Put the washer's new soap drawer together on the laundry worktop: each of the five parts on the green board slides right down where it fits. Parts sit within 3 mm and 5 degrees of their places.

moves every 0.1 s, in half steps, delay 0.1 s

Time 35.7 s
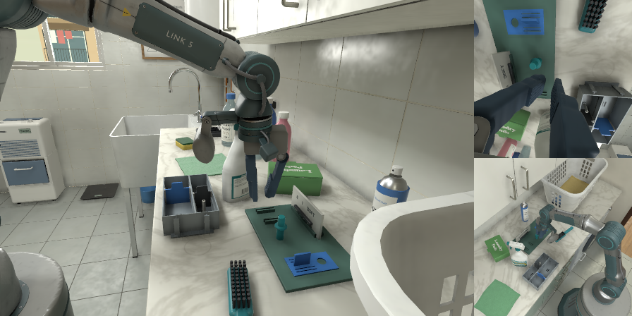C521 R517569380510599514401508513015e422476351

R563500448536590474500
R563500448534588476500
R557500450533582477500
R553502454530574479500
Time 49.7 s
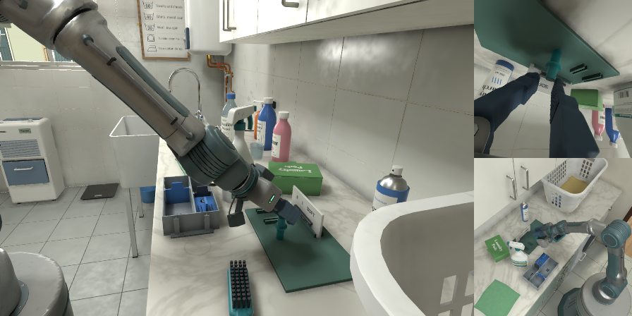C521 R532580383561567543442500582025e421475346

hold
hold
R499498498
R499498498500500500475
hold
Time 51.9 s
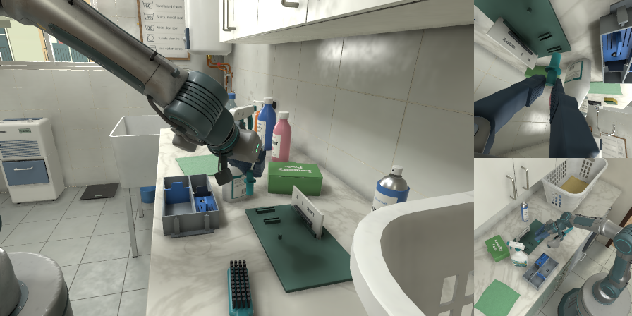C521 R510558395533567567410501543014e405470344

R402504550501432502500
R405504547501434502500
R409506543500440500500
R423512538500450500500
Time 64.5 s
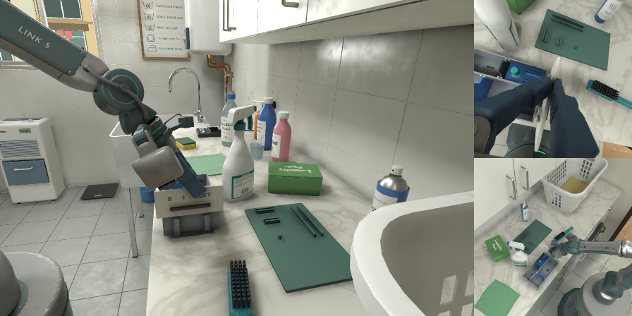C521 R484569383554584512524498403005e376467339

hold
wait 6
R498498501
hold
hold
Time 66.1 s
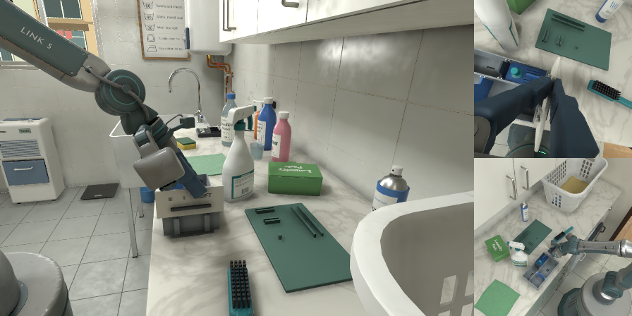C521 R484569384553584512524499403005e377467340

R497504500
R497506500
R497510500
R497510500
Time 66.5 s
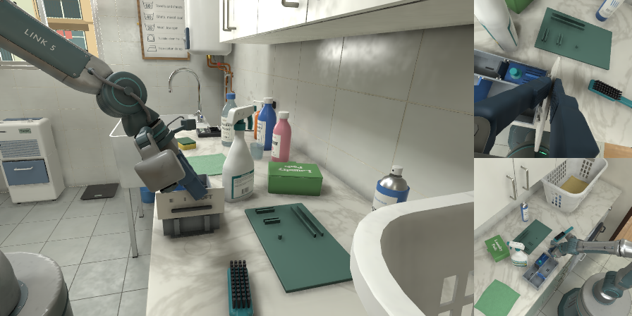C521 R485570384553584512523499403005e378467340

R497510500
R497508500
R497510500
R497508500
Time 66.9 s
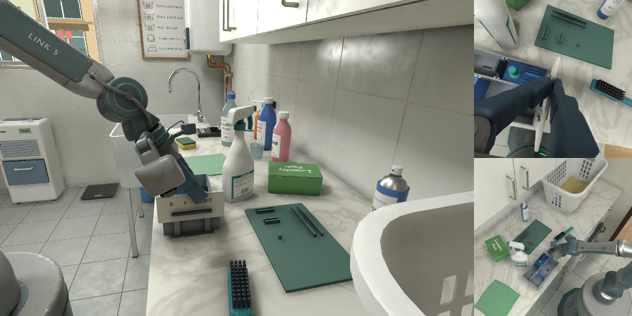C521 R485573384553584512523499403005e379467341

R497508500
R497508500
R499510498
R499510498
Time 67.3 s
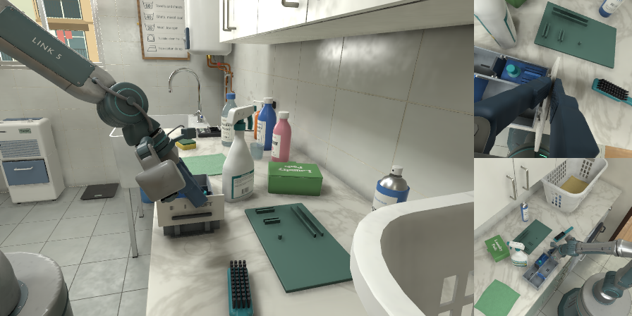C521 R485575384553584512523499403005e380467341

R497510500
R497508500
R497508500
R497508500
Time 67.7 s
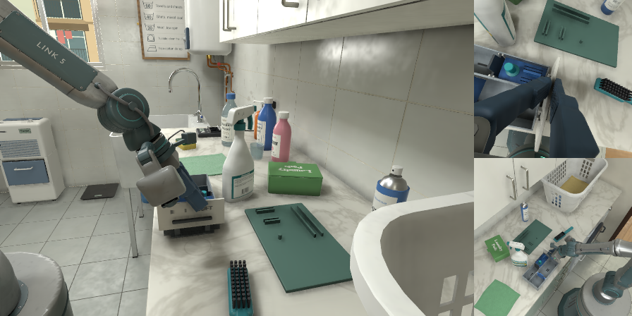C521 R485577384553584512523499403005e382467342

R497508500
R497508500
R498510501
R498510501
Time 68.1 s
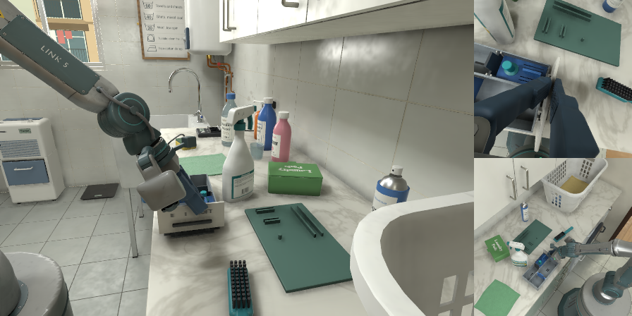C521 R485580384553584512523499403005e383467343

R497510500
R497508500
hold
hold
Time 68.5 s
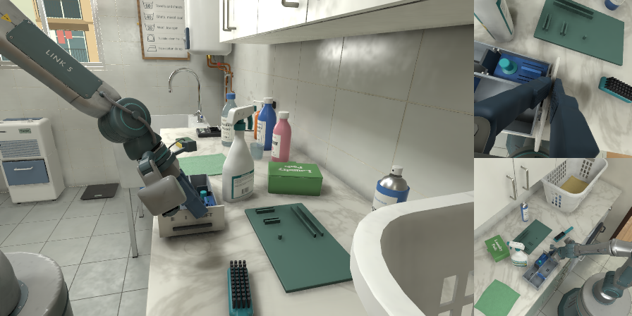C521 R485582384553584512523499403005e385467344

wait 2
R497500500500500500510
R499498498500500500506
hold
R499496498
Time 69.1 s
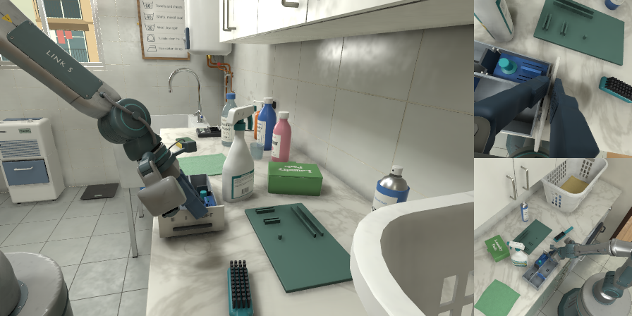C521 R485582384553584512523499403015e385467344

hold
hold
hold
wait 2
R499488498
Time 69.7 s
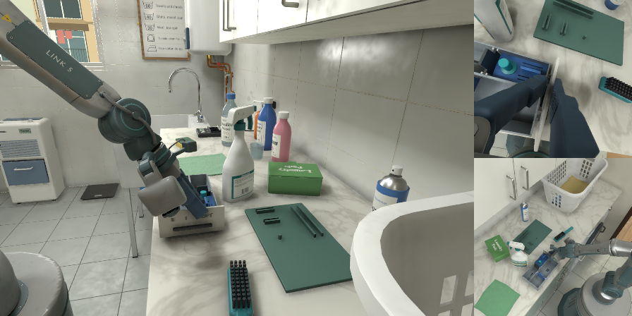C521 R485582384553584512523499403012e385467344

R499476498
R496456498
R496440498
R492422496
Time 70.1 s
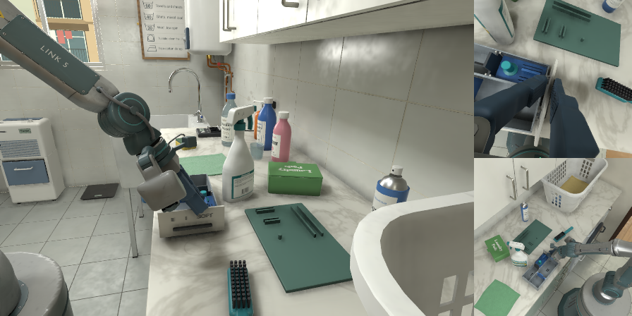C521 R485578383553584512523499403012e382467342

R487412493
R473410488
R460418485
R455432485
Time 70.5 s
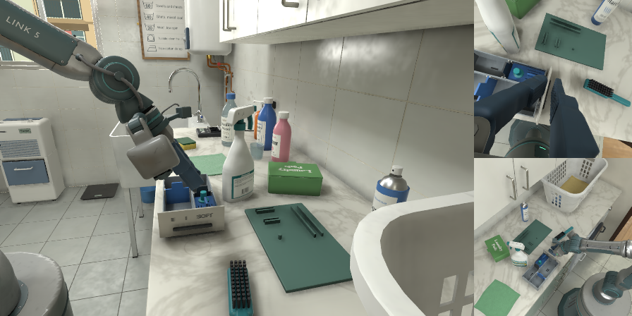C521 R482561382553584512523499403012e370467336

R459444487
R470460491
R479474493
R490488497
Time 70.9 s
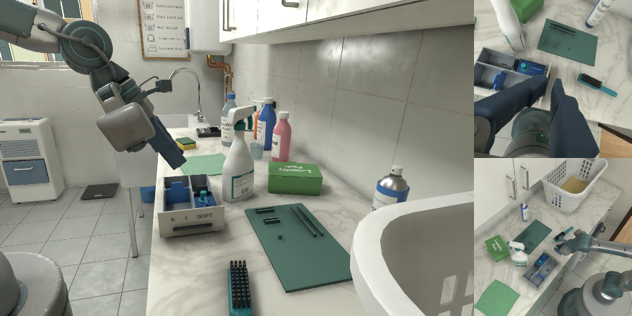C521 R475550380553584512523499403012e358470330

hold
hold
hold
R497498500500500500540
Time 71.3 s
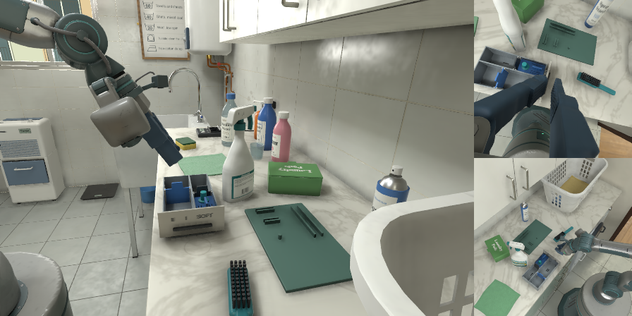C521 R473548379553584512523499403012e357470329

R497498500500500500540
R497498500500500500540
R499498498500500500540
R499498498500500500527
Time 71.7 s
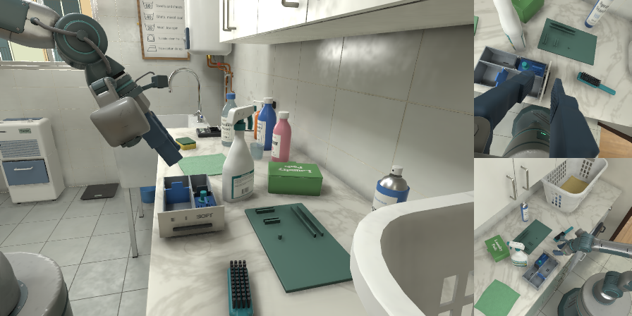C521 R473548379553584512524499403046e357470329

hold
R498498501
hold
hold
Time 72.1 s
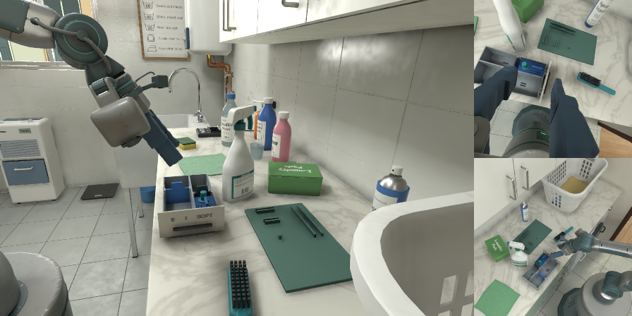C521 R473548379553584512523499403060e357470329

hold
hold
hold
hold
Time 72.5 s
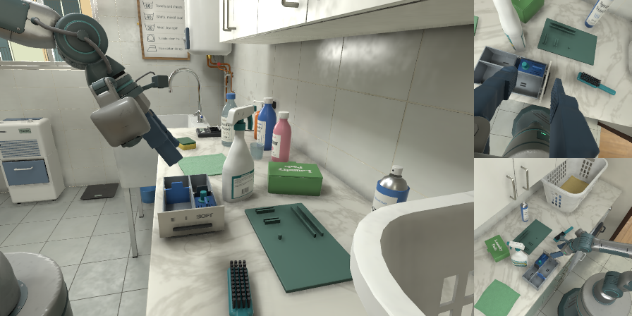C521 R473548379553584512523499403060e357470329

hold
hold
hold
hold
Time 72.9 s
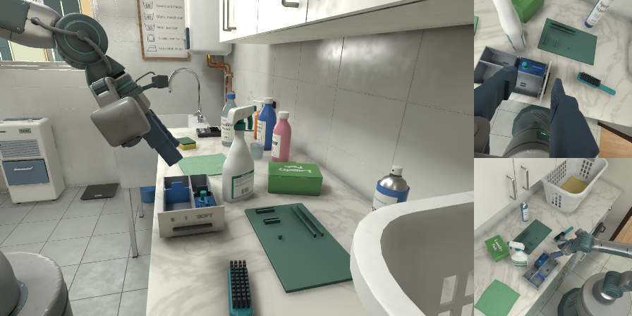C521 R473548379553584512523499403060e357470329

done
